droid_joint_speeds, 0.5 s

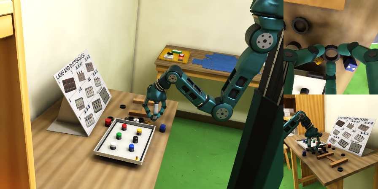R joints 24 9 119 -14 -90 -162, 417 -181 52, 0 0 -100, -69 73 0, 26, tips 0 -20 152, 19 11 152, -19 11 152. Torso joints 696. Base. Camera 885 901 696, -31 -85 -42, -95 30 9

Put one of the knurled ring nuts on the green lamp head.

[0.00, 0.06, 0.07, 0.00, -0.13, -0.03, 0.92, 0.000, 0.000, 0.000, 0.000, 0.000, 0.000, 0.000, 0.000, 0.000, 0.000, 0.000, 0.000, 0.000]
